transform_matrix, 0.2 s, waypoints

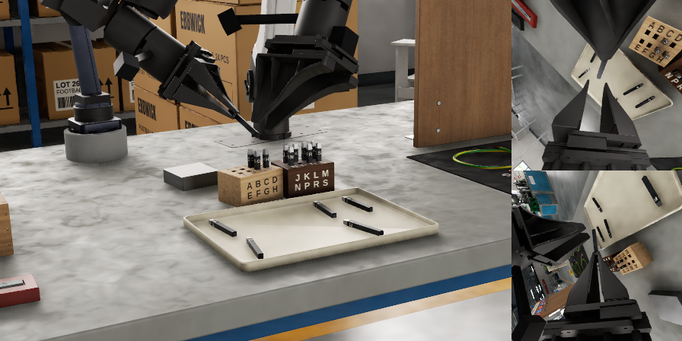R 393 30 130, 61 55 -57, -27 -53 -80, 5. L 445 50 128, 17 -45 -87, -26 84 -48, 25. Camera 1297 -476 330, -83 50 -26, 52 85 -3
right matrix: 0.744 -0.271 0.611 0.393 -0.645 -0.532 0.549 0.030 0.177 -0.802 -0.570 0.130; gripper: 0.005
left matrix: -0.951 -0.258 0.168 0.445 -0.307 0.836 -0.455 0.050 -0.023 -0.484 -0.875 0.128; gripper: 0.025

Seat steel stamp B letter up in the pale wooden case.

right matrix: 0.749 -0.266 0.608 0.393 -0.636 -0.545 0.546 0.029 0.186 -0.795 -0.577 0.131; gripper: 0.000
left matrix: -0.954 -0.255 0.158 0.448 -0.300 0.840 -0.452 0.053 -0.018 -0.478 -0.878 0.130; gripper: 0.024
